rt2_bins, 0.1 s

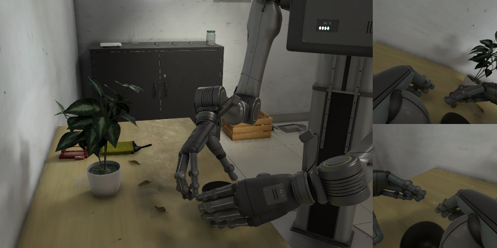R 656 -177 822, 19 54 -82, 94 -33 0, 114, tips 18 -13 147, 25 124 148, 4 125 149, -15 125 144, -34 123 122. L 713 -111 844, -43 -73 -53, -86 51 0, 114, tips 18 13 147, 25 -124 148, 5 -124 149, -15 -125 145, -33 -123 122. Camera 1338 160 1246, -80 -49 -33, -53 85 1

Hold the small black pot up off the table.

0 129 117 132 120 130 130 0 128 128 128 128 128 128 128 128 128 128 128 128 128 128 128 124 130 128 128 128 128 0 128 128 128 128 128 128 128 128 128 128 128 128 128 128 128
